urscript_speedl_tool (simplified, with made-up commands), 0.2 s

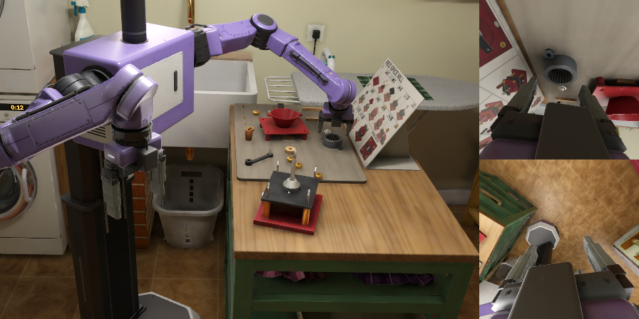R -166 542 829, 0 100 0, -62 0 -78, 94. L 363 782 1680, 7 87 49, -99 0 14, 85. Base. Camera 851, 2 48 88, 100 -4 0

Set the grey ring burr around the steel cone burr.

right: speedl(in_tool([0.000, 0.000, 0.000, 0.00, 0.00, 0.00]), a=5)
right: rq_move(0)
left: speedl(in_tool([0.034, -0.001, 0.055, 0.00, 0.00, 0.00]), a=5)
left: rq_move(25)
set_base([0.000, 0.000, 0.00])
